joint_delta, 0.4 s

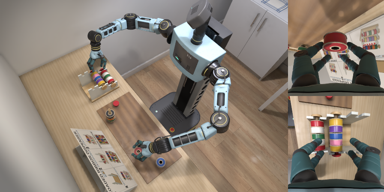R joints 57 67 -48 84 91 -81 10, 545 -375 187, 25 31 -92, 97 0 26, 66, tips 19 -41 131, 19 41 131, -19 41 131, -19 -41 131. L joints 87 50 -106 74 -66 35 57, 651 244 122, 47 -43 -77, 68 73 1, 51, tips 19 32 131, 19 -36 131, -19 -21 130, -19 21 130. Torso joints 694. Base. Camera 860 525 1333, -33 -40 -86, -81 59 4

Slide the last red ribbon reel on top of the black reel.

R500501500501500500500499t500500500m500501500r500499500 L548420487531455511601484t500486497i500522495m500510497r500491497 B500500500
